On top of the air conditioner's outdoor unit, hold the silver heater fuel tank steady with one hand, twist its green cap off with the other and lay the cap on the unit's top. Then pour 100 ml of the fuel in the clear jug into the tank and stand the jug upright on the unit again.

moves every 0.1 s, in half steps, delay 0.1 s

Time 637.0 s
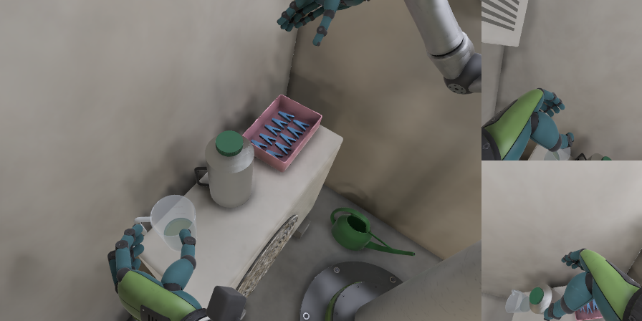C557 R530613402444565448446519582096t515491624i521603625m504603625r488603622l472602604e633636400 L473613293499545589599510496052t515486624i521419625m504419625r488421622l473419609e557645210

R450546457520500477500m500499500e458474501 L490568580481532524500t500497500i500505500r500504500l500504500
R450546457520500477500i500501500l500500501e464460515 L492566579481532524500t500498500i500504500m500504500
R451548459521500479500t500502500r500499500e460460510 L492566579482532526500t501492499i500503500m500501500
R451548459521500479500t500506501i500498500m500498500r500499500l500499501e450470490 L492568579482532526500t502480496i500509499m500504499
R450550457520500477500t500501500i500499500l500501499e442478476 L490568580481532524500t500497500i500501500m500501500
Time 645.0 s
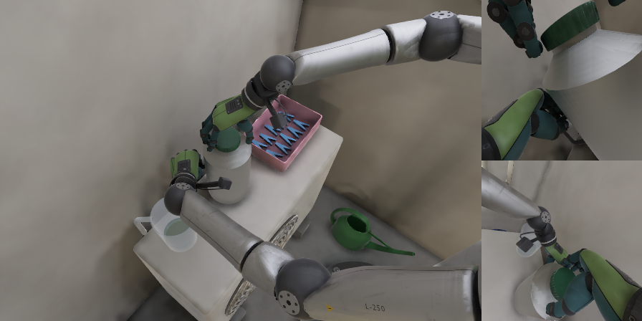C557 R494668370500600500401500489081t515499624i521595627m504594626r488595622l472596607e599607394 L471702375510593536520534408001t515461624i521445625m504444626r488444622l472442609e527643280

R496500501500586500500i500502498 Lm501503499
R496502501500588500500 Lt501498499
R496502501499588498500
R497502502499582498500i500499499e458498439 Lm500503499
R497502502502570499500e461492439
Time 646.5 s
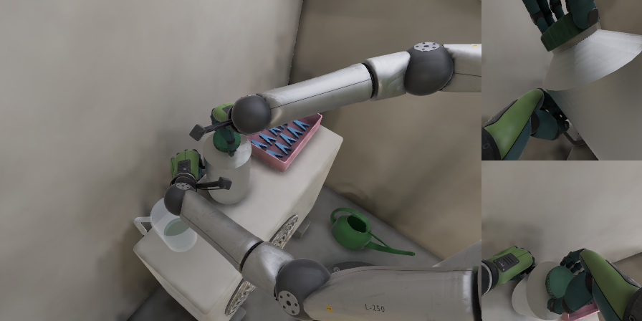C557 R491668373500600500461500592073t515506625i521592625m504596625r488589622l472583609e585607370 L471702375510593536520534408002t515462625i521445625m503445625r488444622l472442609e527643280

Rt500503500r500495500l500496500 Lm501502499
Rt500503500r500495500l500496500
Rt500503500i500497500m500498500r500504500l500512499
Rt501512499i500493500m500496500
Rt501522498i500488501m500493500
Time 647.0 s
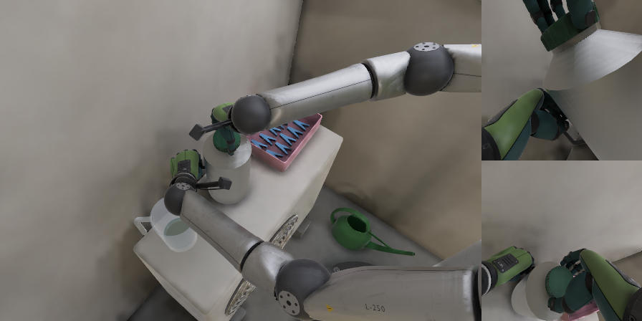C557 R491668373500600500461500592071t515508625i521592625m504595625r488586622l472585610e584607369 L471702375510593536520534408002t515461624i521445625m504444625r488444622l472442609e526643280

R500500500500482500500t501525497i500488501m500493500
R502500499500458500500t502524496i500486500m500491500 Lt500498500
R502500499500438500500i500482499m501490500r500495500l500495501
R504498495500424500500e541502574
R504498495500418500500t502523496e540496570 Lm500499500
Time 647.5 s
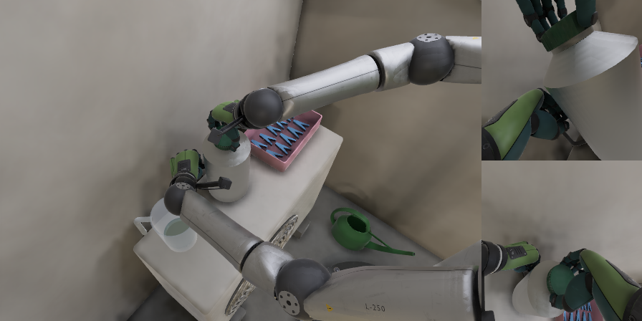C557 R491668373500600501432500573060t515514625i521589626m504591625r488587622l472588609e589608379 L471702375510593536520534408002t515462625i521445625m504446625r488444622l472442609e526643280

R505500496499416498500t502524495i499484499r500497500e537496559
R505500496497416500500e532498546 Lm500499501
R505500496498418501500e525498533 Lt501497499
R504500499500422500500e514492522
R504500499500426500500e502484509
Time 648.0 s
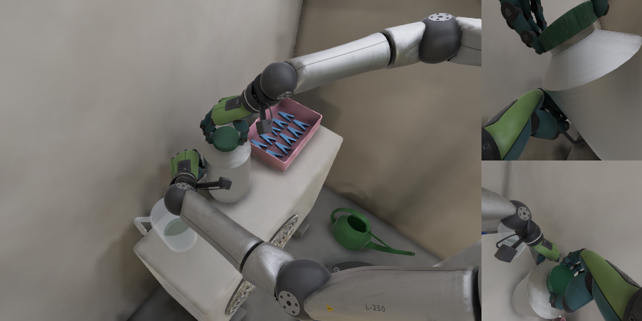C557 R493668372500600500400500505060t515513624i521588626m504590625r487585622l472586609e598607393 L471702375510593536520534408002t515462625i521445625m504444626r488444622l472442609e526643280

R503500500500428500500e492482499 Lt500498499
R504500502500428500500e484494482
R503498500500430500500t501518498i500489500m500495500e473504465
R503500500500436500500t500505500i500497500m500499500r500499500 Lt500498499
R502500499500446500500t500499500i500501500m500501500r500501500l500501500
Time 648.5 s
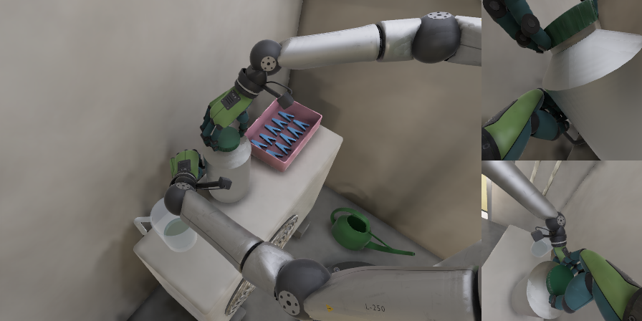C557 R493667373500600500418501443061t516513624i521588626m504590626r487584622l472586609e595605390 L471702375510593536520534408002t515462624i521445625m504445626r488444622l472442609e527643280

R503500498500468500500i500502500m500502500r500502500
R500500497500488500500t500499500i500503500m500503500r500503500l501500500
Rt500499500i500503500m500503500r500504500l500502500
R500498500500504500500t499494500i500506500m500506500r500506500l500505499
R500500500500522500500t499486499i500509500m500509500r500509500l500509497
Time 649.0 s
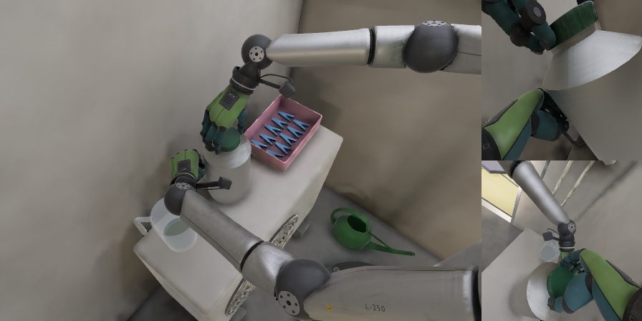C557 R494667372500600500430500428069t516508625i521591626m504593626r487588622l472589609e590604382 L471702375510593536520534408002t515462624i521445625m504444626r488444622l472442609e526643280

R498500501500540500500t499486499i500507500m500506500l500507497
R497500500500554500500t500493500i500502500m500501500
R498500497500564500500t500500501i500497500m500497500e527484545 Lt500498500
R498500497498568501500t500503501m500496500e521490531
R498500497497570500500t500502500e514504515
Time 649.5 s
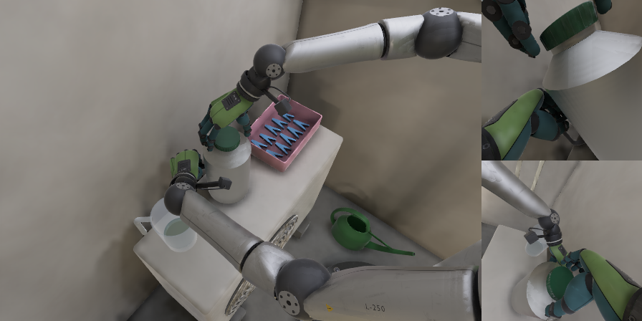C557 R493667372500600501406500466086t515496625i521596626m504598626r487596622l473594607e597604393 L471702375510593536520534408002t515462624i521445625m504444626r488444622l472442609e526643280

R496500498497572500500e503504500
R494500499500578500500
R494500499500584500500
R496500501500588500500
R495502504500594500500 Lm500500499
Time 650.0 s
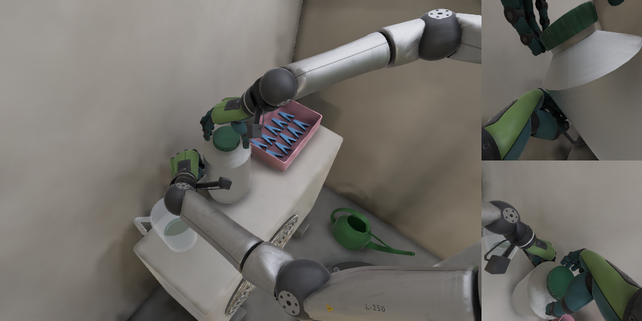C557 R492667372500600500407500536083t515498624i521596626m504596626r487596622l473594607e596605392 L471702375510593536520534408002t515462624i521445625m504444626r488444622l472442609e526643280

R495502504500590500500e453496428
R497500502499580498500 Lm500501499
R498498504500558497500
R500502500500530497500
Lt500499500
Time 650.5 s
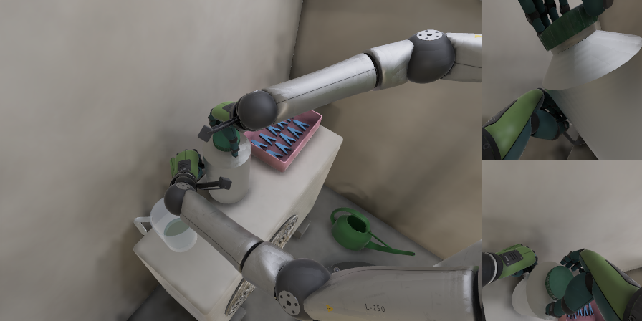C557 R491667373500600500450500587083t515498624i521596626m504596626r487596622l473594607e586604376 L471702375510593536520534408002t515461624i521445625m504444625r488444622l472442609e526643280

Lm499501500
hold
R500500500500506500500t500505500i500496500m500496500r500496500l500494502
R498502504500518500500
R495502504500522500500t500505500i500496500m500496500r500496500l500494501 Lt500498499
R498500501500514500500t500505500i500496500m500495500r500496500l499499499 Lm501502499
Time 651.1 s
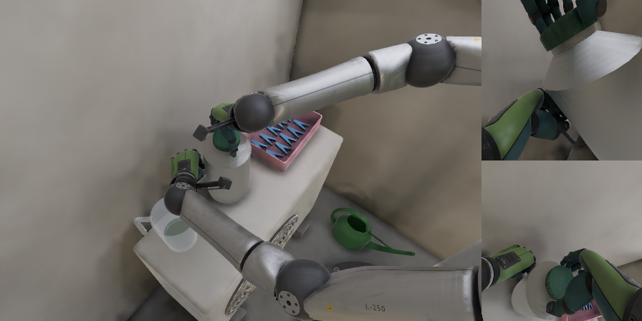C557 R491668373500600500457500590076t515501624i521593626m504593626r487593622l473587610e584604371 L471702375510593536520534408002t515462625i521445625m503444625r488444622l472442609e526643280

R500500500t500505500i500496500r500496500l499501499
Rt500505500i500496500m500495500r500495500l499503498
Rt500504500i500496500m500495500r500495500l499503498
Rt500504500i500496500m500495500r500495500l499503498
Rt500499500i500496500m500500499r500495500l499508498
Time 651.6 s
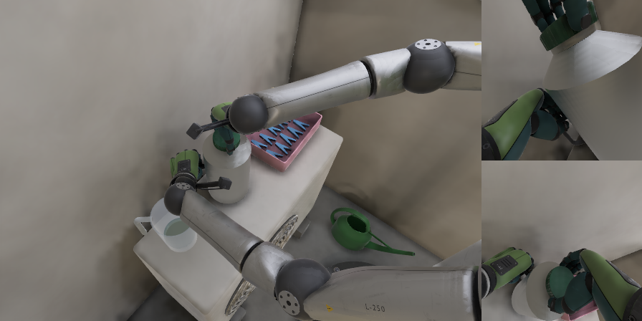C557 R490668374500600500463500593064t515507624i521587626m504587626r487587622l473583611e583604368 L471702375510593536520534408002t515462624i521445625m504445625r488444622l472442609e526643280

Rt500499500i500496500r500495500
Rt500505500i500499500m500498500r500497500
Rt501516499i500494500m500495500
R500500500500490500500t501526497i500489499m501492499l500499500
R502500499500468500500t501527496i500486499m501492499
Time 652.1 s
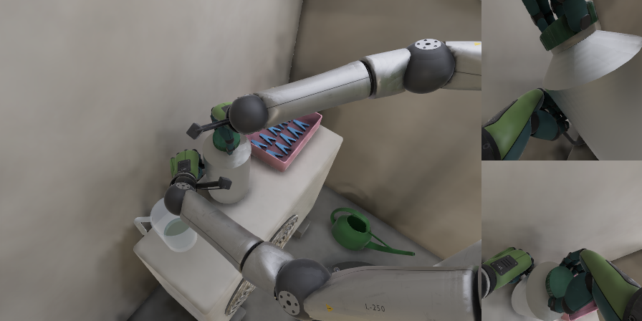C557 R490668374500600500463500593062t515509624i521585626m504586625r487581622l472590609e583604368 L471702375510593536520534408002t515462624i521445625m504445625r488444622l472442609e526643280

R502498499500444500500t501527496i500485499m501490499r500496499 Lm500501500
R503498498500426500500m500489499l500498500e540500580
R503498498500418500500e541496577
R505498496500416500500i499485498r501496500e541496567
R505498496498414501500e537498555
